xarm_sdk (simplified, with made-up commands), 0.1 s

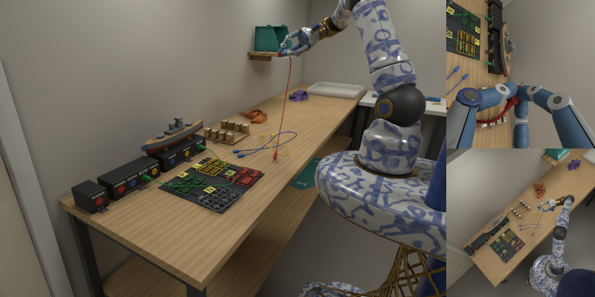R 496 -260 416, 62 67 -41, 77 -45 44, 4, tips 0 -13 146, 2 1 145, -12 8 146. Base. Camera 51 842 514, 50 -76 -41, -84 -55 0
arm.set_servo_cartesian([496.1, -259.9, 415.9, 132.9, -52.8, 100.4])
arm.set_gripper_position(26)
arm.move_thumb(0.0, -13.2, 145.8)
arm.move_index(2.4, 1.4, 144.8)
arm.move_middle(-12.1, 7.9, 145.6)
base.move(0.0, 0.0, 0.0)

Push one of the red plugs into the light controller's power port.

arm.set_servo_cartesian([495.7, -276.7, 473.1, 130.1, -54.1, 98.6])
arm.set_gripper_position(0)
arm.move_thumb(0.0, -5.4, 142.2)
arm.move_index(-5.1, -2.5, 140.0)
arm.move_middle(-3.1, 1.2, 140.0)
base.move(0.1, 0.0, 0.0)
